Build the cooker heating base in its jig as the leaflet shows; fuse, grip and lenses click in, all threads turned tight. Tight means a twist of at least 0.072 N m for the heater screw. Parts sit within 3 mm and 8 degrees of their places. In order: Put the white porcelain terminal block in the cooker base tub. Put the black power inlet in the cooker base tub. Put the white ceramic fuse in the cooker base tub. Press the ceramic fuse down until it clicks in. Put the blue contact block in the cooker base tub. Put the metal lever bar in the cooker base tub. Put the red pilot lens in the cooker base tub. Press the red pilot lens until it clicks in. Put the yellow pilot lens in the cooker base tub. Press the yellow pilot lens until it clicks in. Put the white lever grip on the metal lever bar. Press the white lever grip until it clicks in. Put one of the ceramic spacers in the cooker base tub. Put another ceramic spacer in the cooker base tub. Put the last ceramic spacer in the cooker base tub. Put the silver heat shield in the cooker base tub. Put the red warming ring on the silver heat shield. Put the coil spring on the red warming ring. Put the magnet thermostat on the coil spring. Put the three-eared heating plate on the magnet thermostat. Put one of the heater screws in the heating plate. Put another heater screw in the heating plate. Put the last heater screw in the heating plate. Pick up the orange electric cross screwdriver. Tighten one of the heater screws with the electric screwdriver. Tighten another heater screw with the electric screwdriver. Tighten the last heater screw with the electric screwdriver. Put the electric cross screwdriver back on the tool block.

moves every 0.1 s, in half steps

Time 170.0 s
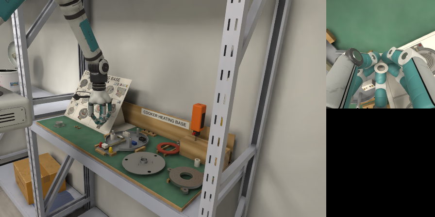C517 R438593483500600500551500586016t500486647i515496646m510514647r490513647l486495647e410450429

R601480430500478500500
R601486432500478500500
R601494430498476500500
R601498432498476498500
R591502438500478498500
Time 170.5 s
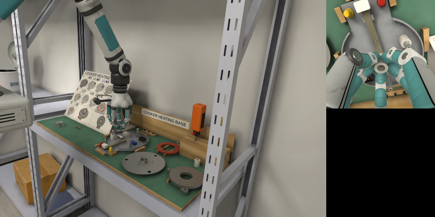C517 R465591465500600500531500595016t500486647i515496646m510514647r490513647l486495647e422448419

R576506447500482498500
R556510460498484498500
R537512474498486500500
R519508487m492493495r507492495l509505495
hold
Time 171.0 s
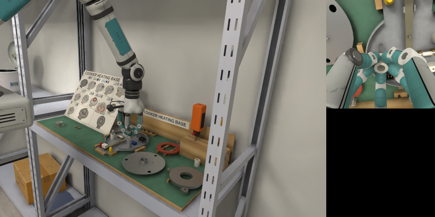C517 R476594457499600500520500598016t500486647i515496646m510514647r491514647l485495647e429451416

R498498498500500498500
hold
hold
R498500498502500496500
R496502496504500494500
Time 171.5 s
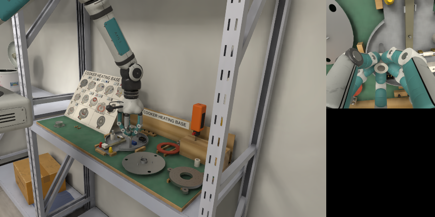C517 R476594457502600501520499598016t500486647i515496646m510514647r491514647l485495647e429450416

R498502496504500496500
R500504498
R500504498
R498504498
R498504498t500506497r507491494
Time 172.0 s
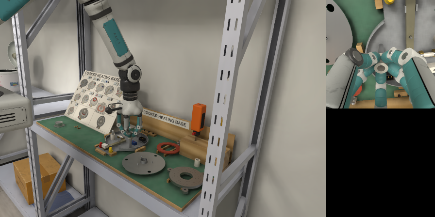C517 R476595457503600502520498598016t500486647i515496646m510514647r491514647l485495647e429450416

R500506498
R500510498
R500516498
R500518498
R500518498
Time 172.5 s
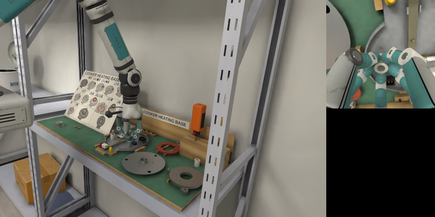C517 R476599457503600502520498598016t500486647i514496646m510514647r491514647l485495647e431453417

R500518498
R498516498
R498516498
R500518498
R500518498i492501496r507490494
